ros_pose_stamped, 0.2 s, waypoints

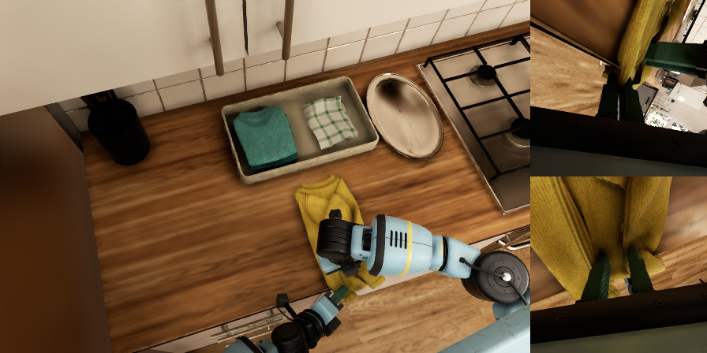R 529 8 932, -14 -31 -94, 3 -95 31, 24. L 476 50 923, 38 -79 -49, 22 -44 87, 5. Base. Camera 374 281 1944, 40 -13 -91, -29 -96 1
right_pose: {position: {x: 0.5287, y: 0.0076, z: 0.9321}, orientation: {x: 0.985, y: 0.005, z: -0.073, w: 0.155}}
right_gripper: {position: 0.0236}
left_pose: {position: {x: 0.4758, y: 0.0502, z: 0.9225}, orientation: {x: 0.840, y: 0.194, z: 0.111, w: 0.495}}
left_gripper: {position: 0.0047}
base: {forward: 0.0000, left: 0.0000, turn_left: 0.000}

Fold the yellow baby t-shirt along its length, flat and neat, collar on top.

right_pose: {position: {x: 0.5280, y: 0.0120, z: 0.9351}, orientation: {x: 0.985, y: 0.005, z: -0.073, w: 0.155}}
left_gripper: {position: 0.0023}
